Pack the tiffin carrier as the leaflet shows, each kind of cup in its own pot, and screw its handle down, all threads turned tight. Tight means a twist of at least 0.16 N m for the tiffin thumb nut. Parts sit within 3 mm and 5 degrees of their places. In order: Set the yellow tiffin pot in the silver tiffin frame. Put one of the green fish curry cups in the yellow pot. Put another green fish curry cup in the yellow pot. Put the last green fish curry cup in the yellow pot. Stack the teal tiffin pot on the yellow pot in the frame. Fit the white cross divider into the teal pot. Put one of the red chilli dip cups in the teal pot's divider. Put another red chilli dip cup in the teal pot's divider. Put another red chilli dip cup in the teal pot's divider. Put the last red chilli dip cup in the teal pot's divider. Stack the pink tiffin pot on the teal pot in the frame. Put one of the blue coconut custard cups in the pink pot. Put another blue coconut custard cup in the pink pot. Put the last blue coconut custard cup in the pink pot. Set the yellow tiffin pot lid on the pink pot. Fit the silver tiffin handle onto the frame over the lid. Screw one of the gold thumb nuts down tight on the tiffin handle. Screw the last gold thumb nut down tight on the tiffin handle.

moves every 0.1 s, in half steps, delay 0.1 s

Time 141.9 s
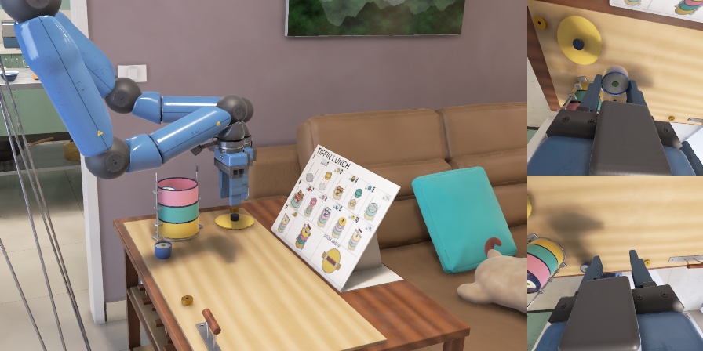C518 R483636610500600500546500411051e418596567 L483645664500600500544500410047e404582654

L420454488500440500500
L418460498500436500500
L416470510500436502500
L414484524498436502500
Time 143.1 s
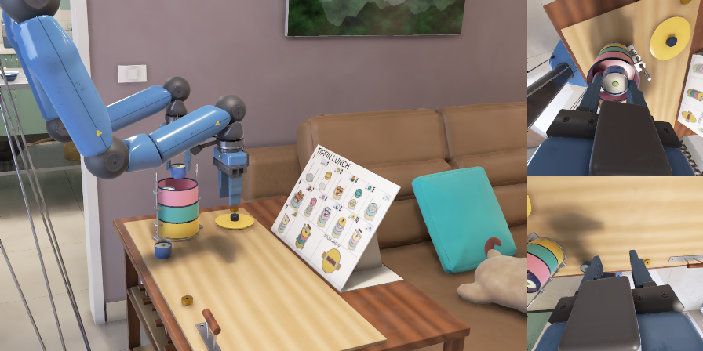C518 R483636610500600500546500411051e418596567 L442636674500600500600500496047e368600654

L500498500502500500500
hold
hold
hold
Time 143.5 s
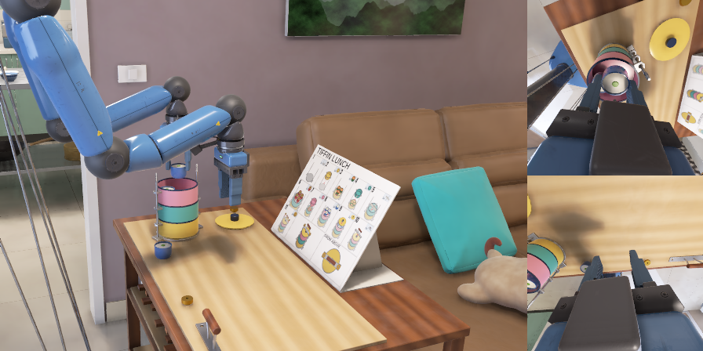C518 R483636610500600500546500411051e418596567 L442636674500600501600500496047e368600654

hold
L500506500
L500516500
L500528500
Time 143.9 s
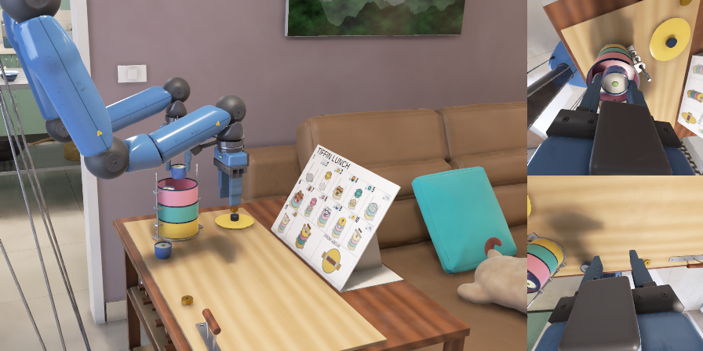C518 R483636610500600500546500411051e418596567 L442638674500600501600500496047e368600654

L500536502
L498540500
L498540500
L500532500
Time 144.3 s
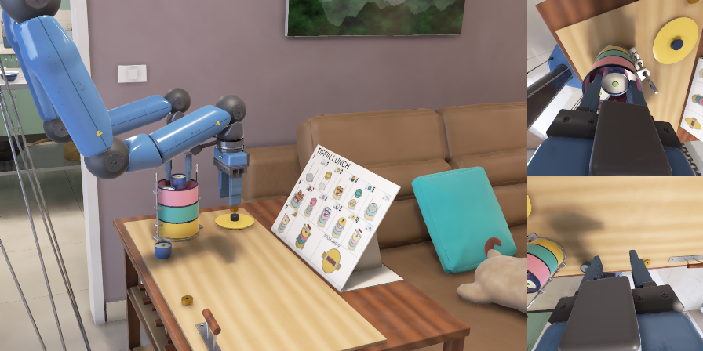C518 R483636610500600500546500411051e418596567 L442646674500600500600500496047e366600653

L500524500
L500516500
L500508500500500500510
L500502500500500500504
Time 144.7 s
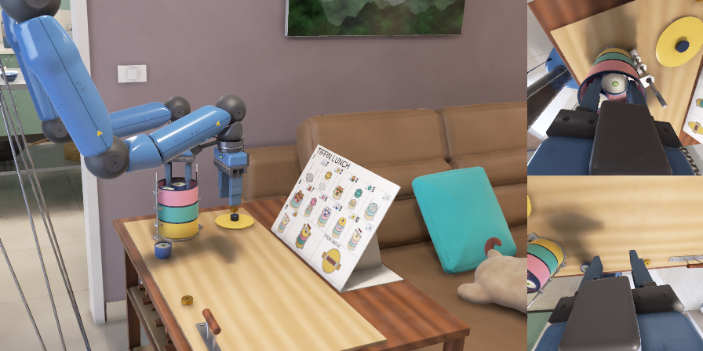C518 R483636610500600500546500411051e418596567 L442650675500600500600500496047e366600653

hold
hold
hold
hold
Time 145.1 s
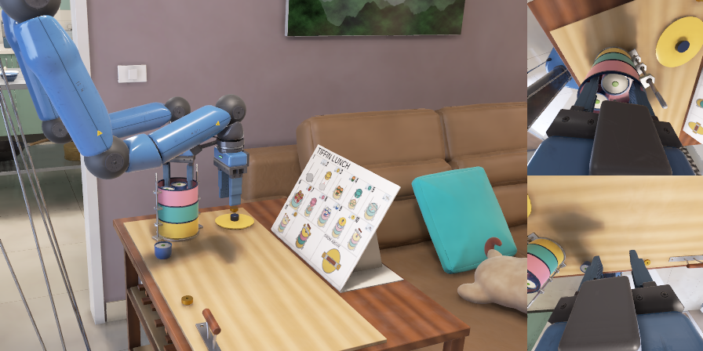C518 R483636610500600500546500411051e418596567 L442650675500600500600500496050e366600653

hold
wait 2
L500490500
L498476500
L500458498
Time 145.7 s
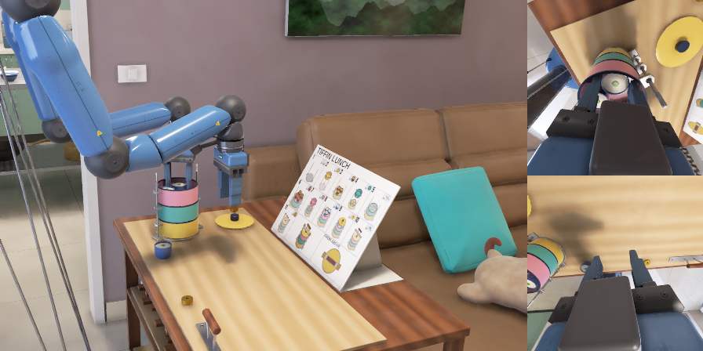C518 R483636610500600500546500411051e418596567 L442648675500600501600500496051e366600653

L500446494500502500500
L502450478500510500500
L505464456500520500500
L509486430500532500500
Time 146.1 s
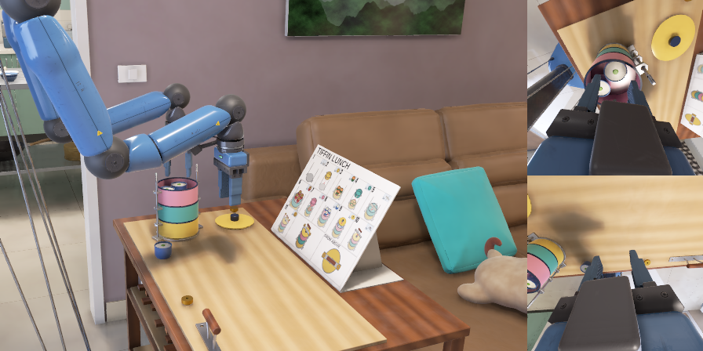C518 R483636610500600500546500411051e418596567 L443639671501600501600499490051e367600652

L510504412500542500510
L510514402500546502500
L508518402498548502500
L502530410498548500500
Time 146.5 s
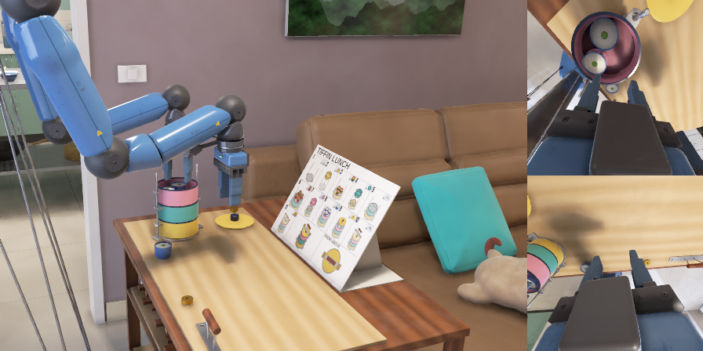C518 R483636610500600500546500411051e418596567 L445640652500600501592500460053e367600648

L492546422498548500500
L481564436498548500500
L471578449500548498500
L467582457500546498500
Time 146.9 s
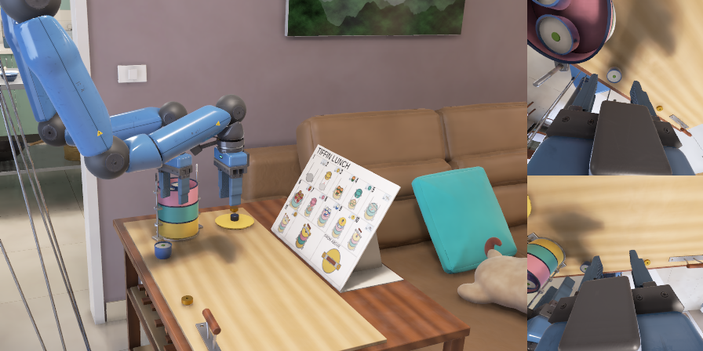C518 R483636610500600500546500411051e418596567 L441654634500600501567500426061e362601646

L471574463498542500500
L479556472498532500500
L486534484500520500500
L492516492
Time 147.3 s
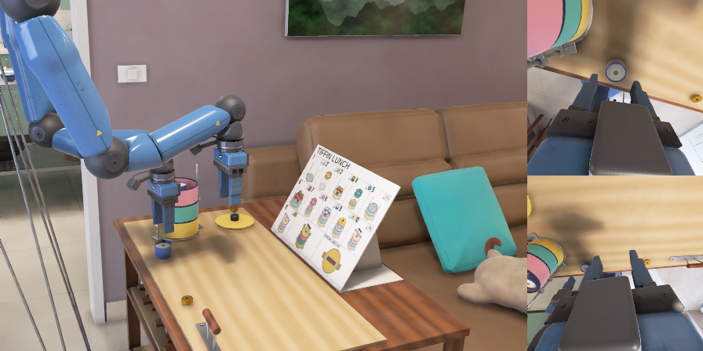C518 R483636610500600500546500411051e418596567 L437666628500600500548500412061e359602645

L498506498500502500500
L500502500
hold
hold
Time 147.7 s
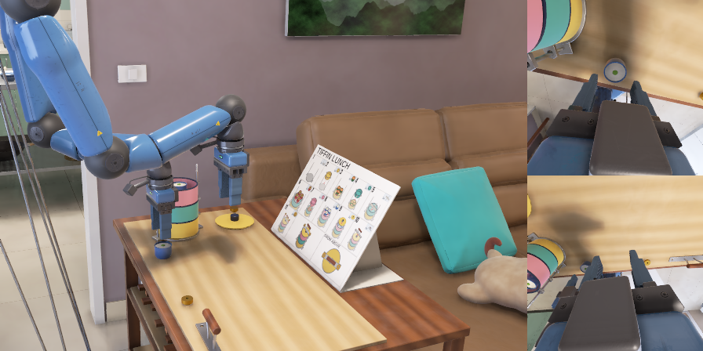C518 R483636610500600500546500411051e418596567 L436667628500600501546500411061e358602645

L500506500
L500516500
L500528500
L500536502
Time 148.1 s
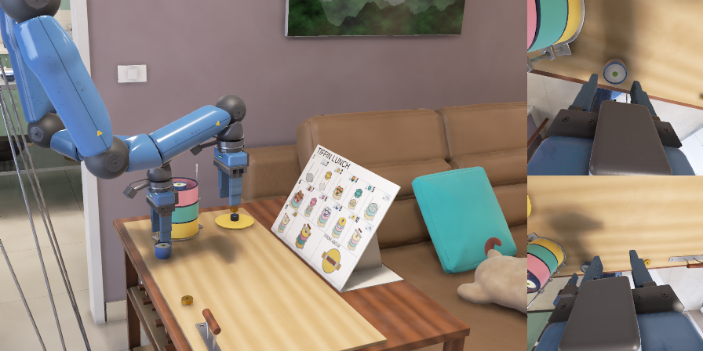C518 R483636610500600500546500411051e418596567 L436671628500600501546500411061e359602645

L500536502
L500530500
L500520500
L500512500
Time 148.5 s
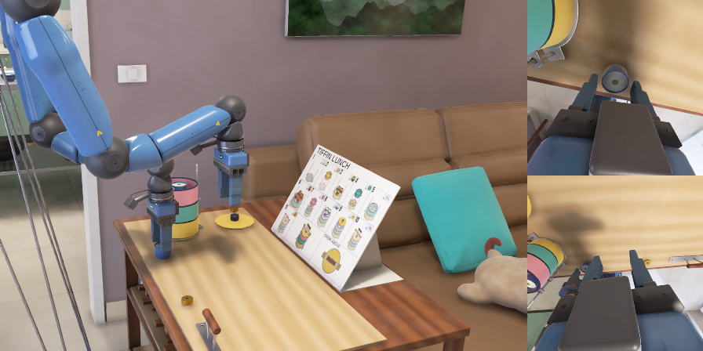C518 R483636610500600500546500411051e418596567 L436678628500600501546501411061e360602645

hold
hold
L498498500500500500478
L498500500
hold
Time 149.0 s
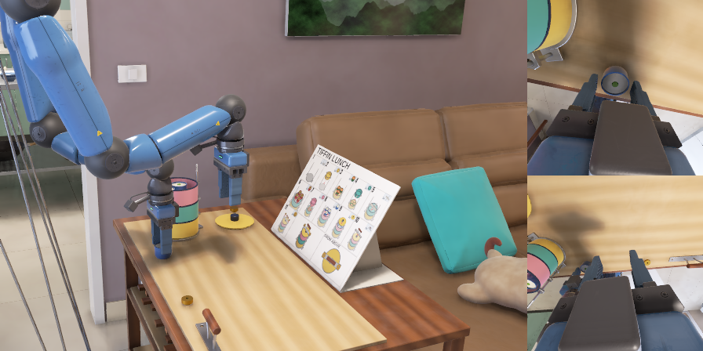C518 R483636610500600500546500411051e418596567 L436678628500600501546500411061e360602645

hold
hold
hold
hold
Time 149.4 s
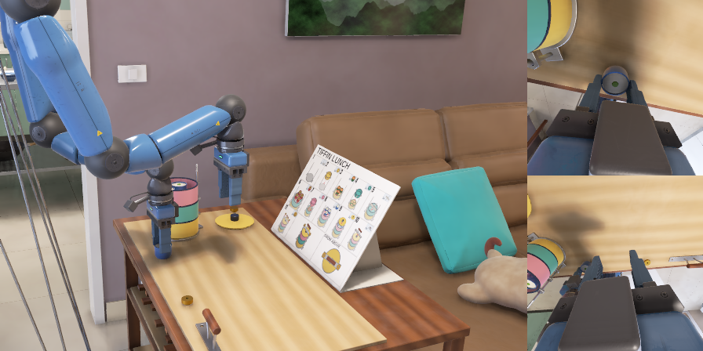C518 R483636610500600500546500411051e418596567 L436678628500600501546501411047e360602645

hold
L500488500
L500472500
L504450504500506500500
L510432510500512500500
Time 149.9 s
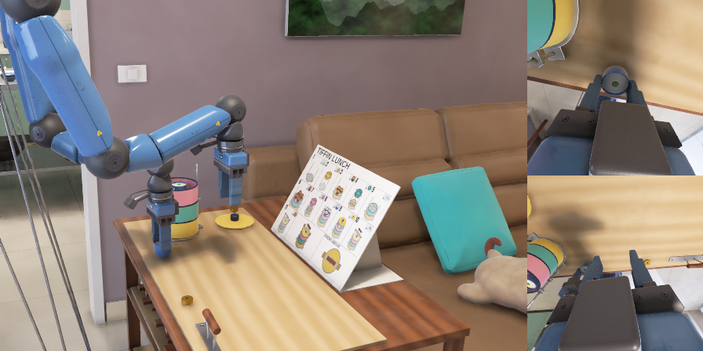C518 R483636610500600500546500411051e418596567 L437672628500600501545500411047e359602645

L520422520500524500500
L531418529500536500500
L539416537500546502500
L543416541500550502500
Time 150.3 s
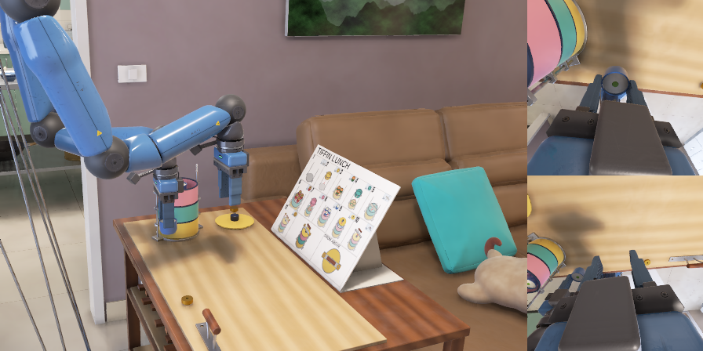C518 R483636610500600500546500411051e418596567 L442657633501600500525500403047e363601646

L543418545500552500500
L537424549502552500500
L523440560502552500500
L508460572500552500500
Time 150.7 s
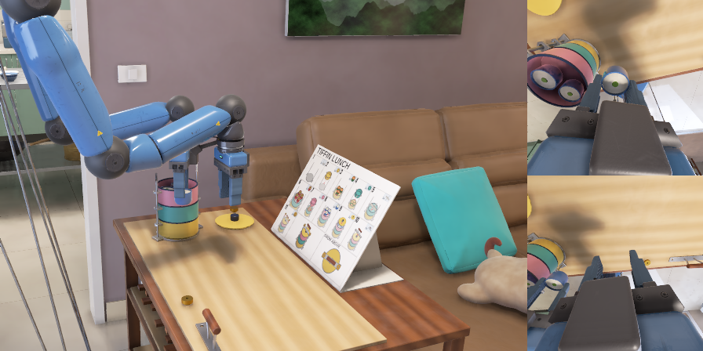C518 R483636610500600500546500411051e418596567 L450640644500600500486500401047e372599647

L492478580500550500500
L482492582502546500500
L483500564502534500500
L489500538502520500500
